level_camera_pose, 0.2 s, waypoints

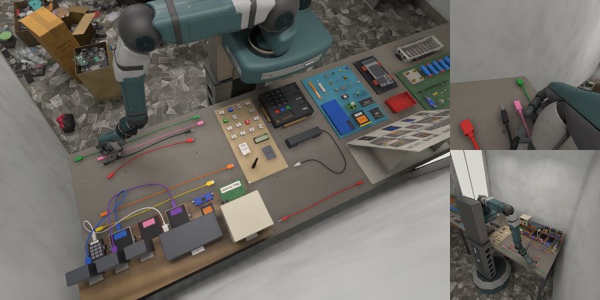R -437 891 327, -17 83 -53, -95 0 30, 9, tips 18 30 107, 18 64 108, 6 43 74. Base. Camera 1690, 3 93 38, 100 -3 0
R391723332483583447405500530009t500500500i500500500m500500500 B500500500

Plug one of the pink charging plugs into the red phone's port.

Rm500501500
